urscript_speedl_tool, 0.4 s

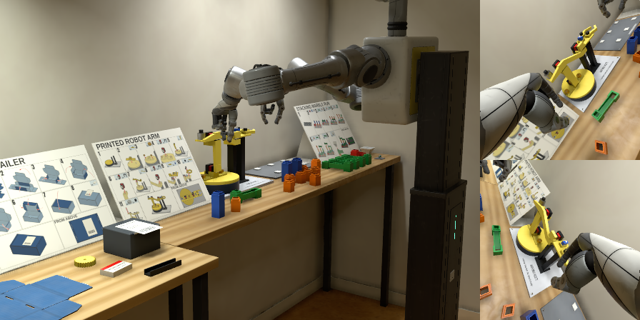R 124 342 2511, -1 100 0, -100 -1 -4, 12, tips 15 30 134, 17 71 135, 7 47 80, -11 43 71. L -47 352 2169, 0 100 0, 50 0 -87, 12, tips 15 -30 135, 16 -71 136, 6 -47 80, -11 -44 71. Base. Camera 604, 0 20 98, 100 0 0

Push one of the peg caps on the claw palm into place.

speedl(in_tool([0.032, -0.114, 0.016, 0.00, 0.00, 0.44]), a=5) # right
rq_move(224) # right
set_thumb([0.000, 0.000, 0.000]) # right
set_index([0.000, 0.000, 0.000]) # right
set_middle([0.000, 0.000, 0.000]) # right
set_ring([0.000, 0.000, 0.000]) # right
speedl(in_tool([-0.001, 0.000, 0.001, 0.00, 0.00, 0.00]), a=5) # left
rq_move(226) # left
set_thumb([0.000, 0.000, 0.000]) # left
set_index([0.000, 0.000, 0.000]) # left
set_middle([0.000, 0.000, 0.000]) # left
set_ring([0.000, 0.000, 0.000]) # left
set_base([0.000, 0.000, 0.000])
